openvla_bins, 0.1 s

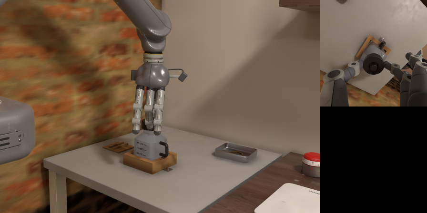R -26 41 1102, -3 98 21, -13 21 -97, 53, tips 0 -39 175, 30 96 175, 0 37 178, -30 98 175. Base. Camera 420, 3 -98 -21

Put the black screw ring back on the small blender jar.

129 128 128 127 152 132 63 128 122 130 128 128 128 128 138 131 128 128 128 128 128 128
